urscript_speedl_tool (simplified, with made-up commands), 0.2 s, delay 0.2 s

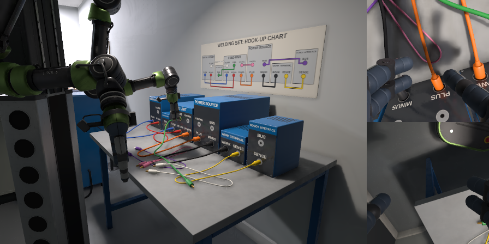R -152 228 504, 6 100 2, -34 0 94, 84, tips 0 -51 145, 12 50 147, -12 50 147. L -44 244 1155, 13 99 2, -14 0 99, 33, tips 0 26 145, 12 -25 147, -12 -25 146. Base. Camera 1230, 0 22 97, 100 0 0

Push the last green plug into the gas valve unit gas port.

right: speedl(in_tool([0.000, 0.000, 0.000, 0.00, 0.00, 0.00]), a=5)
right: rq_move(84)
right: set_thumb([0.000, 0.000, 0.000])
right: set_index([0.000, 0.000, 0.000])
right: set_middle([0.000, 0.000, 0.000])
left: speedl(in_tool([-0.068, -0.251, 0.019, 0.13, 0.05, 0.83]), a=5)
left: rq_move(187)
left: set_thumb([0.000, 0.000, 0.000])
left: set_index([0.000, 0.000, 0.000])
left: set_middle([0.000, 0.000, 0.000])
set_base([0.000, 0.000, 0.00])
